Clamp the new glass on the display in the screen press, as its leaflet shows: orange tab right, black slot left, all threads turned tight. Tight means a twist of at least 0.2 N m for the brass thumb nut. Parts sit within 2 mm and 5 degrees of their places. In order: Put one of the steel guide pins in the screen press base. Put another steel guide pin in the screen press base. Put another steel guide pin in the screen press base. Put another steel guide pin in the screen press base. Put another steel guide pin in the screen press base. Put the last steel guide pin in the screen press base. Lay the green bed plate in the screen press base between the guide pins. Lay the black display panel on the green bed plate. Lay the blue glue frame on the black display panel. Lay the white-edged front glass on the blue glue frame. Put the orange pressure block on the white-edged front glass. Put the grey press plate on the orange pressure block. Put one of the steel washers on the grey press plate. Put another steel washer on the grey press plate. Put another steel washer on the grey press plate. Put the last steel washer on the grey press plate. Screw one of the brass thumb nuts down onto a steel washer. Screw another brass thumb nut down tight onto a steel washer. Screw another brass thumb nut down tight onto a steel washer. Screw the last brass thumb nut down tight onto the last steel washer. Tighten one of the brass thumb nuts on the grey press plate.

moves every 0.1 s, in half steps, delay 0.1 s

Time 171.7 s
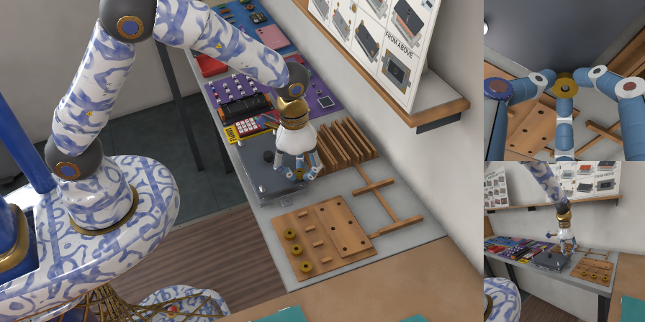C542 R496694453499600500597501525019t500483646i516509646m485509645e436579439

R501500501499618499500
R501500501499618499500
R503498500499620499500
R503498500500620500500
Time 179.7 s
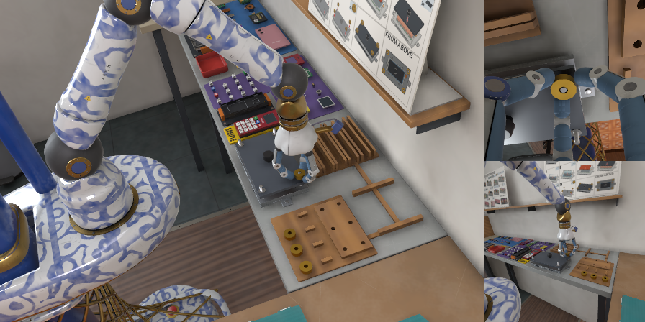C542 R497694453501600501467501406025t500480646i517510647m481509647e434580455

R500500500501382501500i502501500
R500500500501382501500t500499500
R500500500503380500500t500499500m500501500
R500500500503380500500t500499500i501500500
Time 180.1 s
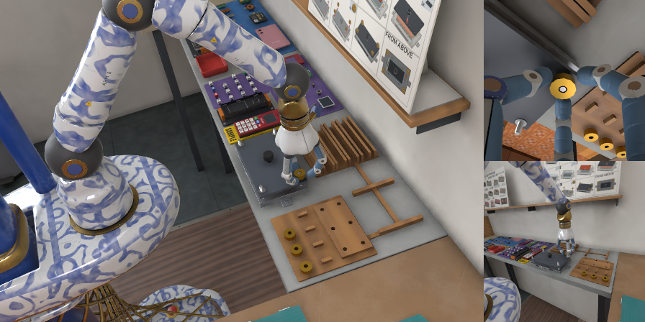C542 R497695453499600501552501414030t500478646i520512646m479511646e435579449

R500500500500382500500t500499500
R499500501500382500500
R499500501501382501500m500501500
R499500499501382501500
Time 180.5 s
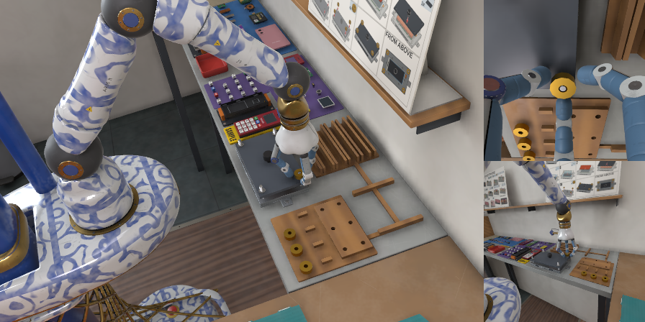C542 R497694453499600500599501486031t500476646i521512647m480511646e436579443

R501500499500382500500e504504463
R500500500501382499500
R500500500500382500500
R500498500500382500500
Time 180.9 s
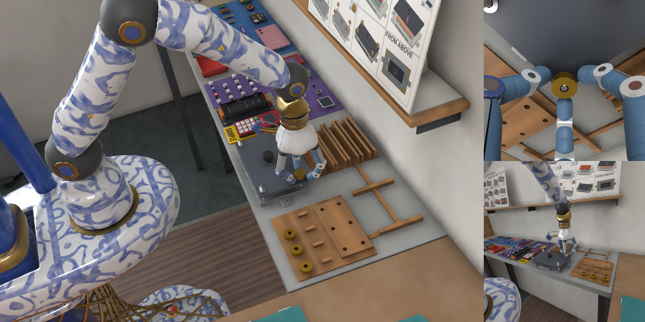C542 R497695453500600500575500567031t500476646i521512647m480512646e437580435

R499498501500382500500
R497500500501382501500
R500500500500382500500
R500500500500382500500
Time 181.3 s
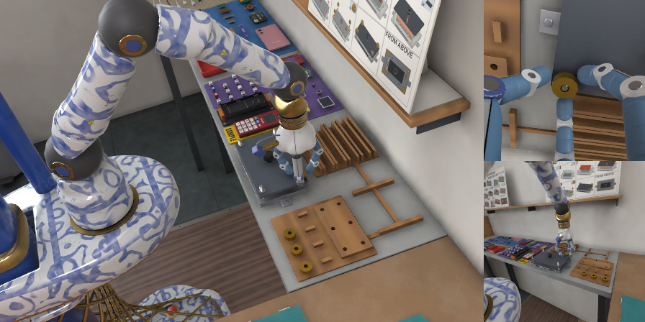C542 R496694453501600499497501600031t500476646i521512647m480512646e438581429

R500500500500382500500
R500500500500382500500
R500500500500382500500
R499500501500382500500
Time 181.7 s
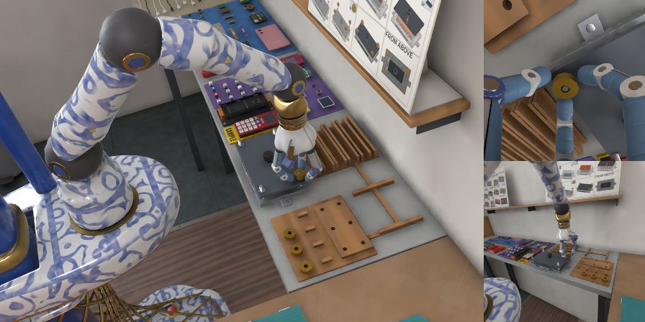C542 R497694453502600500421502562031t500476646i521512647m480512646e439583422

R500500500500382500500t500502500i498499500m502499500
R500500500501380501500t500504500i496498500m504498500
R500500500501390501500t500504500i496498500
R500500500500430500500t500504500i496498500m504497500
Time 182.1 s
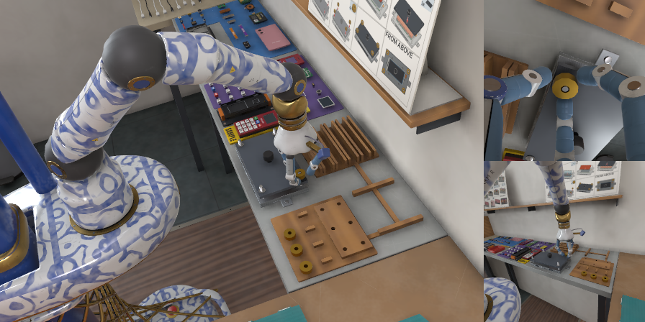C542 R497694453502600500402502479028t500478646i519511647m481511646e440587413

R500500500t500504500i499500500m504497500e502510486
R501500501500496500500t500504500e501506493
Rt500502499i495496498m504498498
R500500500t500505497i490493495m508495495
